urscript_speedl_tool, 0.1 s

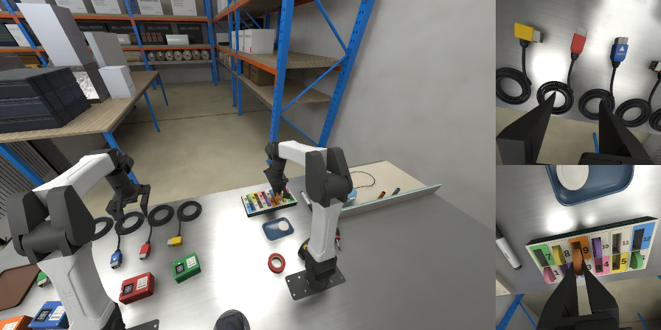R 136 582 524, -3 99 12, -96 0 -29, 14. L -432 546 373, 1 100 -3, -96 0 -29, 75. Camera 658, 0 62 79, 100 0 0

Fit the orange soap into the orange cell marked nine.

speedl(in_tool([0.005, 0.000, 0.014, 0.00, 0.00, 0.00]), a=5) # right
rq_move(217) # right
speedl(in_tool([0.000, 0.000, 0.000, 0.00, 0.00, 0.00]), a=5) # left
rq_move(0) # left
